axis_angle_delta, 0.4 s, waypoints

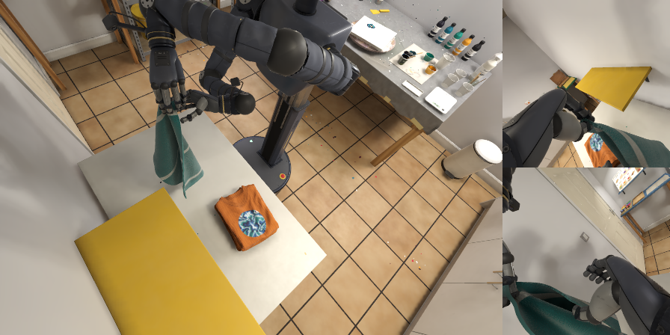R 551 4 453, 99 7 -9, 8 -100 0, 58, tips 15 11 124, 21 84 125, 4 84 125, -13 84 122, -28 86 109. L 598 62 557, 13 25 -96, -44 -85 -28, 0, tips 12 -42 124, 22 -51 126, 6 -52 126, -13 -47 122, -28 -49 110. Base. Camera 731 473 1040, -37 -27 -89, -77 62 13

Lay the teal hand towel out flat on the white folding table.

right position: 5.4 -1.3 0.2; rotation: -0.32 0.45 0.83 0.2; gripper: 5.8; thumb: 0.0 0.0 0.0; index: 0.0 0.0 0.0; middle: 0.0 0.0 0.0; ring: 0.0 0.0 0.0
left position: 0.0 0.0 0.0; rotation: -0.41 0.23 0.88 0.1; thumb: 0.8 -3.7 -2.1; index: -0.4 2.3 -1.2; middle: -0.1 1.2 -0.7; ring: 0.0 0.0 0.0; little: 0.0 0.0 0.0
base: 0.0 0.0 0.0
